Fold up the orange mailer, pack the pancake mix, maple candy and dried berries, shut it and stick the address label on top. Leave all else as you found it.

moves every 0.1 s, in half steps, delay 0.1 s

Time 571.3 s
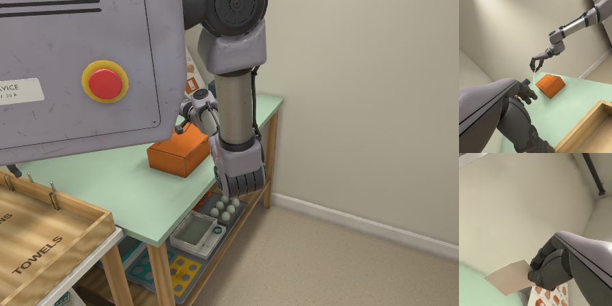C533 R440617501440558555458418539000t515539624i521550625m505551624r489547621l472549609e504602389 L372618427521594527442534426090t515506624i525401625m505401625r485401622l461403606e360594319

hold
hold
hold
hold
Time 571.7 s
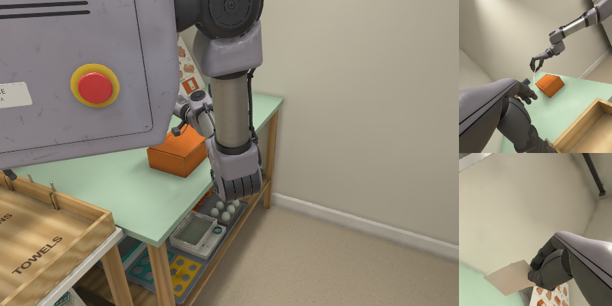C533 R440617500440558555458418539000t515539624i521550625m505551624r489547621l472549609e503602388 L372618427521594527442534426090t515506624i525401625m505401625r485401622l461403606e359594318

hold
R518506516504500498500
R537514533508500494500
R548518542509500492500
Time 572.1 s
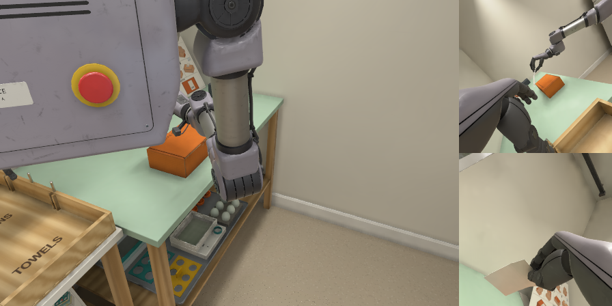C533 R442618502440557556457418537000t515539624i521550625m505551624r489547621l472549609e507601392 L371618426521594527442534426090t515506624i525401625m505401625r485401622l461403606e359594318

R548518542511500494500
R545516540511500494500
R546518541511500491500
R545520540509500492500
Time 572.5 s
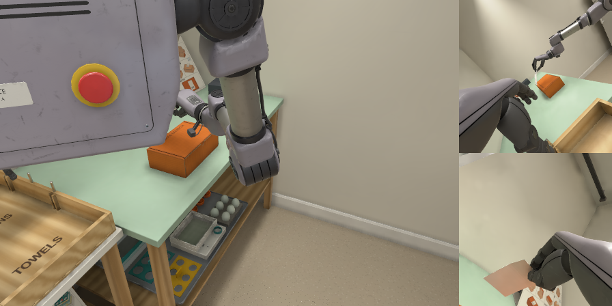C533 R452621511443556561453418531000t515539624i521550625m505551624r489547621l472549609e515597401 L371618426521594527442534426090t515506624i525401625m505401625r485401622l461403606e359594318

R542522537508500494500
R533526529507500495500
R524532521505500497500
R512536511
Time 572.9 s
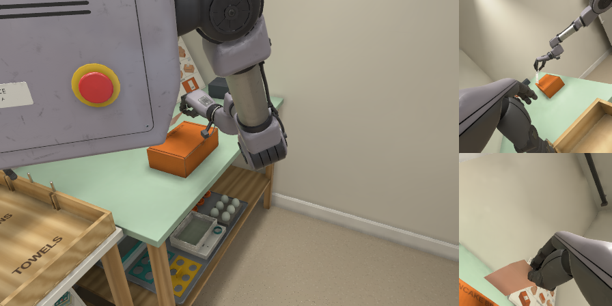C533 R460626518446554564449418526000t515539624i521550625m505551624r489547621l472549609e518594409 L371618426521594527442534426090t515506624i525401625m505401625r485401622l461403606e359594318

R507538501501500499500
R514544493
R525552487
R528548487
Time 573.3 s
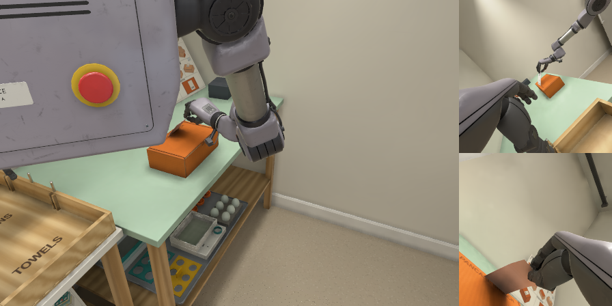C533 R463635518446554565449418525000t515539624i521550625m505551624r489547621l472549609e517592413 L371618426521594527442534426090t515506624i525401625m505401625r485401622l461403606e359594318

R523540489
R518536492
R514536493
R510532498i500494498r500499499
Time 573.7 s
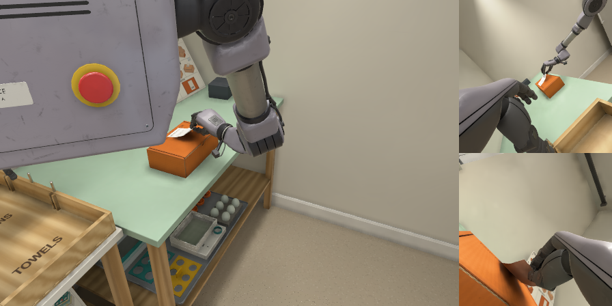C533 R468643516446554565449418525000t515539624i521550625m505551624r489547621l472549609e516590416 L371618426521594527442534426090t515506624i525401625m505401625r485401622l461403606e359594318

R504526498497500497500t501506498i500495498m500497498
R497514500488500489500t500502499i500498499m500499499r500500501
R490504505478500480500t500499500i500500499m500501500r500500501
R488496508470504476500i500501500r500501500l500501500
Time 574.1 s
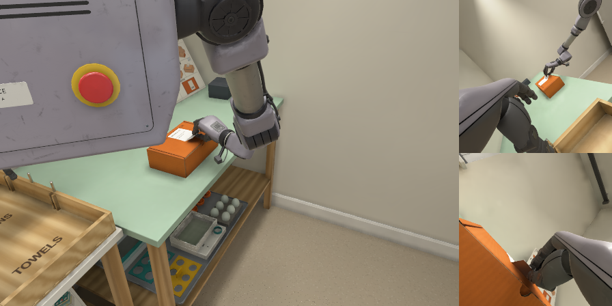C533 R468648516449560562444422529000t515538624i521550625m505551623r489546620l472549609e516591415 L372618426521594527442534426090t515506624i525401625m505401625r485401622l461403606e359594318

R491492510466508478500m500502501r500502500
R494490510463510478500t500500499i500501500r500503500l500502500
R495492514460510478500t500500499i500502500m500503500r500503500l499503500
R494494516457510476500t500496499i501507500m500506500r500505500l499507500
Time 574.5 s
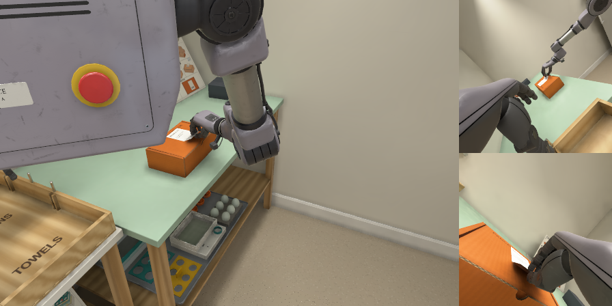C533 R467647517462581546435442549002t515535624i521551625m505553624r489549620l471550609e511595410 L371618426521594527442534426090t515506624i525401625m505401625r485401622l461403606e359594318

R493498517454512473500t500499500i500505501m500503501r499506501l499505500
R493500517453510469500t499495500i501508500m500506501r499509501l498508500
R494502516455508466500t499496501m500504501r499509501l499507500
R494504516460504464500t499492500i501507500m500508501r499510500l498509500
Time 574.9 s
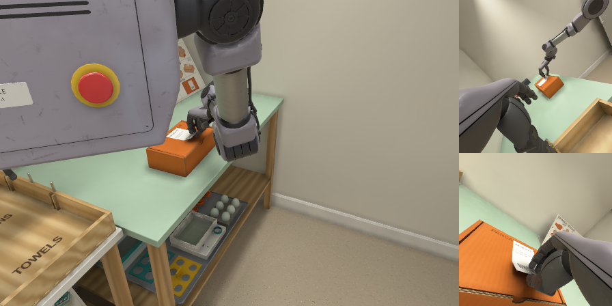C533 R466648519482597519431474567012t516531624i521559625m505559625r488557621l470558609e499592418 L371618426521594527442534426090t515506624i525401625m505401625r485401622l461403606e359594318

R494506510465502464500t499495500i500503500m500503500r500505500l499505500
R495506509471500469500t499494499i500505500m500506500r499507500l499506500
R496506504477500477500t499492499i501507500m500508500r499507500l499507500
Rt499489499i501510500m500512500r499510500l498509501
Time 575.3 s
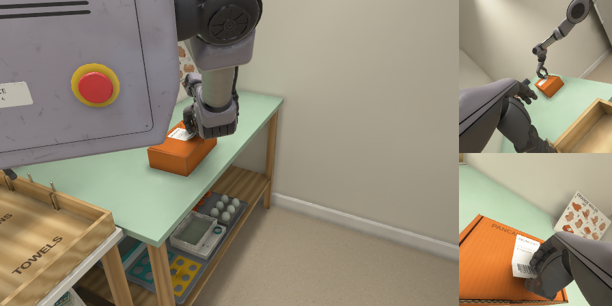C533 R466649520504600496430506571026t515524624i522565625m505565624r488566621l468566609e488584429 L371618426521594527442534426090t515506624i525401625m505401625r485401622l461403606e359594318

Rt500486499i501511500m500513500r499510500l498510500
R500502497t500484499i501512500m500510500r499509500l498509500
Rt500486500i501510500m500505501
Rt500495501i501507500
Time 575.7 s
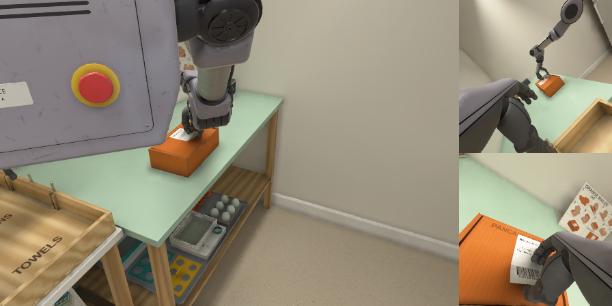C533 R466649520507599493430510571054t515509623i523577625m505579625r486578621l465578609e488583430 L371618426521594527442534426090t515506624i525401625m505401625r485401622l461403606e359594318

R500502500499500499500t500502501i500502500l500501500
R501502496496500496500t500505501i500499500
R504502493494500495500t500507501
R508494485i500498500m500498499
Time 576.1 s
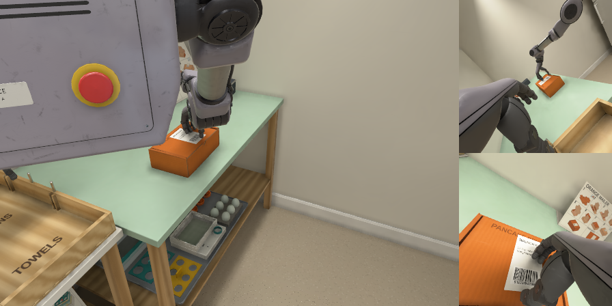C533 R466649520508599491430512571056t515509624i524580625m505580625r486579621l465579609e487583430 L371618427521594527442534426090t515506624i525401625m505401625r485401622l461403606e359594318

R514486478t501511500i500494500m500497500
R521486470t501515498i499491499m500495499
R524494467t500500499i500501501m500501501
R518510473t500495500m500502500
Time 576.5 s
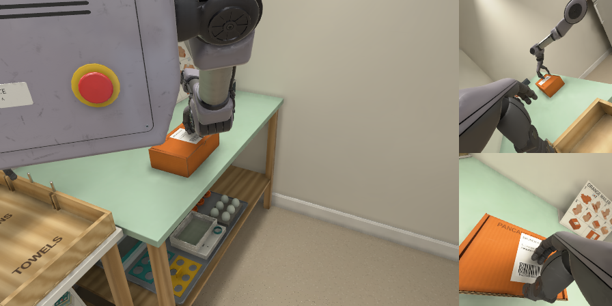C533 R469647515510599490430514570038t516522624i523573625m505576625r486579621l465579609e491588424 L371618426521594527442534426090t515506624i525401625m505401625r485401622l461403606e359594318

R510518485
R501502499i500502500
R489482506
R457480518
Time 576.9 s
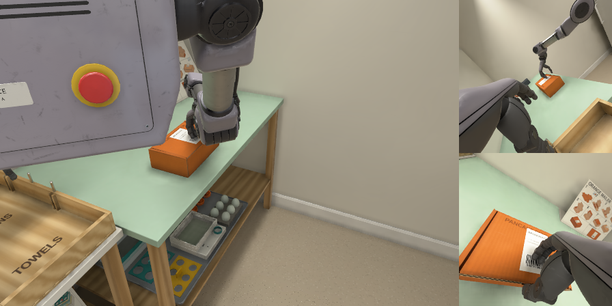C533 R471648513509599490430514570049t515515624i523579626m505579625r486579621l465579609e491589423 L371618426521594527442534426090t515506624i525401625m505401625r485401622l461403606e359594318

R427490531
R417500536
R430508531
R460516518
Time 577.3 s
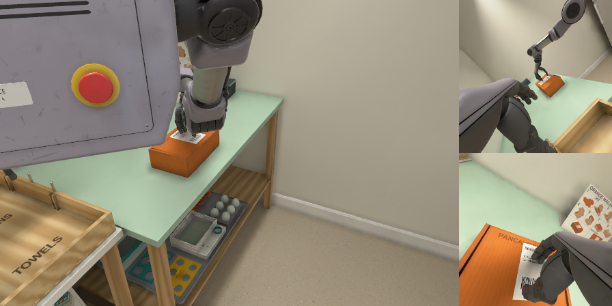C533 R457646519509599490430514570049t515515624i523579626m505579625r486579621l465579609e480581431 L371618427521594527442534426090t515506624i525401625m505401625r485401622l461403606e359594318

R482520508501500499500
R496514502
hold
hold
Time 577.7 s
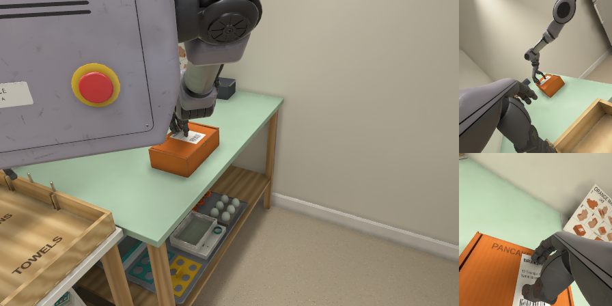C533 R453649521510599490430514570048t515515624i523576625m505579625r486579621l465579609e478579433 L371618427521594527442534426090t515506624i525401625m505401625r485401622l461403606e359594318

R504506496i500504500
R505490494i500505500
R512470492
R532450494i500502500
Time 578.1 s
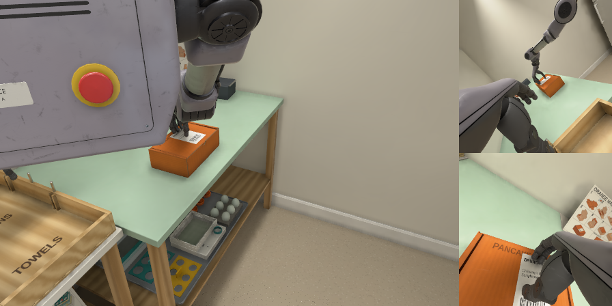C533 R454646520510599490430514570050t515515624i524580625m505579625r486579621l465579609e479580431 L371618426521594527442534426090t515506624i525401625m505401625r485401622l461403606e359594318

R553444494i500499500
R563440492
R563440492
R562440493
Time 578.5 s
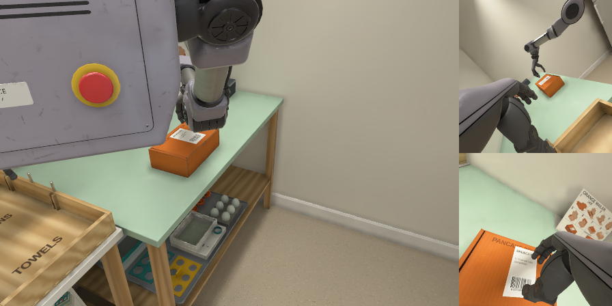C533 R466634518510599491430514570050t515515624i523580625m505579625r486579621l465579609e487585428 L371618426521594527442534426090t515506624i525401625m505401625r485401622l461403606e359594318

R562440493
R558446492
R548456494
R532470497
